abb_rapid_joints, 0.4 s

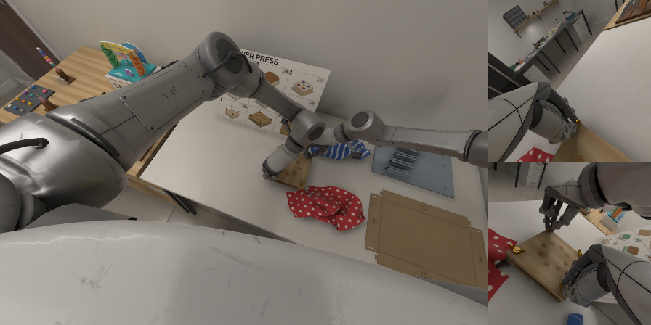R joints 59 53 -97 80 -47 30 97, 560 -170 53, -1 -1 -100, 9 100 -1, 0, tips 18 46 133, 25 58 135, 6 57 135, -11 45 62. L joints 83 4 -121 59 -56 80 20, 456 -27 54, 1 0 -100, 78 -63 0, 0, tips 18 -46 133, 26 -58 135, 7 -56 133, -11 -46 63. Torso joints 856. Base. Camera 120 9 735, 46 9 -88, 19 -98 0
T_ROB_R: MoveAbsJ [58.5,52.5,-97.1,79.7,-47.5,29.9,97.4], vmax, fine, tool0;
T_ROB_R: g_MoveTo 0.0;
T_ROB_R: Set_thumb [17.9,45.8,132.6];
T_ROB_R: Set_index [24.6,57.8,134.7];
T_ROB_R: Set_middle [5.6,56.9,135.2];
T_ROB_R: Set_ring [-10.6,45.1,61.5];
T_ROB_L: MoveAbsJ [83.2,3.9,-120.7,58.8,-56.3,79.5,20.1], vmax, fine, tool0;
T_ROB_L: g_MoveTo 0.0;
T_ROB_L: Set_thumb [17.9,-45.9,132.7];
T_ROB_L: Set_index [25.9,-57.8,134.9];
T_ROB_L: Set_middle [6.9,-55.6,133.1];
T_ROB_L: Set_ring [-10.7,-46.0,62.9];
Set_torso [855.5];
Set_base [0.0,0.0,0.0];

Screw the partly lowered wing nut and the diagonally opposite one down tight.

T_ROB_R: MoveAbsJ [60.2,49.7,-94.7,73.9,-46.7,46.4,81.3], vmax, fine, tool0;
T_ROB_R: g_MoveTo 2.4;
T_ROB_R: Set_thumb [16.8,41.0,132.7];
T_ROB_R: Set_index [24.4,62.4,134.8];
T_ROB_R: Set_middle [5.6,62.2,135.2];
T_ROB_R: Set_ring [-10.6,44.1,64.9];
T_ROB_L: MoveAbsJ [82.0,9.4,-117.4,61.6,-50.4,76.0,33.3], vmax, fine, tool0;
T_ROB_L: g_MoveTo 22.2;
T_ROB_L: Set_thumb [15.4,-32.4,134.2];
T_ROB_L: Set_index [25.1,-69.0,135.5];
T_ROB_L: Set_middle [6.9,-69.6,136.1];
T_ROB_L: Set_ring [-10.7,-43.0,71.8];
Set_base [0.0,-0.1,0.0];
